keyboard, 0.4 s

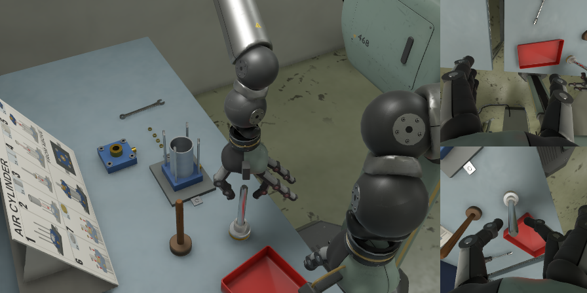R 81 849 684, 6 100 -5, 100 -6 2, 36, tips 0 -28 145, 23 102 129, 0 26 147, -23 101 131. L 193 657 336, 0 100 0, -47 0 88, 126, tips 0 76 145, 23 -74 147, 0 -74 147, -23 -74 147. Base. Camera 996, 3 72 69, 100 -4 0

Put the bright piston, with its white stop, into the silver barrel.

R> r4 s1 i2 ring 0 1 -1
